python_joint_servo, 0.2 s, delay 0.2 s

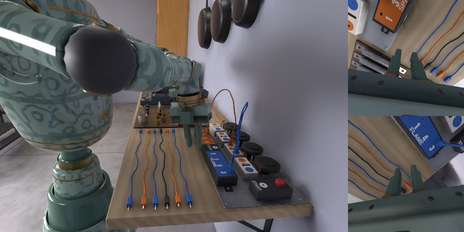R joints 84 29 -95 102 97 -97 33, 475 -109 940, 17 -3 -98, 94 -29 17, 21. L joints 73 44 -85 114 97 -105 44, 427 184 926, 11 4 -99, -86 -49 -11, 21. Torso joints 371. Base. Camera 462 -630 1214, -9 93 -34, 99 11 3
right.servo_j([1.465, 0.509, -1.657, 1.785, 1.699, -1.701, 0.571])
right.gripper.move(0.021)
left.servo_j([1.274, 0.763, -1.489, 1.994, 1.697, -1.835, 0.762])
left.gripper.move(0.021)
torso.move(0.371)
base.move(0.000, 0.000, 0.000)

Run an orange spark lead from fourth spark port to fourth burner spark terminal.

right.servo_j([1.525, 0.496, -1.825, 1.829, 1.799, -1.925, 0.597])
left.servo_j([1.379, 0.627, -1.692, 1.965, 1.914, -2.097, 0.955])
